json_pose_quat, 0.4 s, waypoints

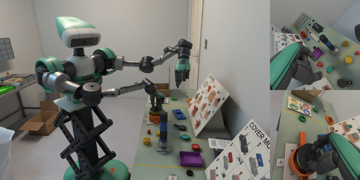R 434 263 98, -1 3 -100, -1 100 3, 31, tips 15 25 124, 24 71 125, 6 70 125, -10 42 56, -22 42 51. L 613 210 303, 0 1 -100, -30 95 1, 19, tips 15 -23 124, 15 -71 125, 6 -44 74, -10 -40 66, -21 -39 60. Base. Camera 1037 -684 621, -60 73 -33, 78 62 -5
{"right": {"position": [0.434, 0.263, 0.098], "rotation": [0.003, 0.004, -1.000, -0.015], "gripper": 0.031, "thumb": [0.015, 0.025, 0.124], "index": [0.024, 0.071, 0.125], "middle": [0.006, 0.070, 0.125], "ring": [-0.010, 0.042, 0.056], "little": [-0.022, 0.042, 0.051]}, "left": {"position": [0.613, 0.210, 0.303], "rotation": [0.001, -0.154, 0.988, 0.005], "gripper": 0.019, "thumb": [0.015, -0.023, 0.124], "index": [0.015, -0.071, 0.125], "middle": [0.006, -0.044, 0.074], "ring": [-0.010, -0.040, 0.066], "little": [-0.021, -0.039, 0.060]}, "base": [0.000, 0.000, 0.000]}

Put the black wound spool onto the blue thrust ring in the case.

{"right": {"position": [0.435, 0.263, 0.077], "gripper": 0.016, "thumb": [0.017, 0.045, 0.118], "index": [0.023, 0.062, 0.124], "middle": [0.006, 0.060, 0.121], "ring": [-0.010, 0.042, 0.057], "little": [-0.022, 0.042, 0.050]}, "left": {"gripper": 0.020, "thumb": [0.015, -0.022, 0.125], "middle": [0.007, -0.044, 0.073]}}
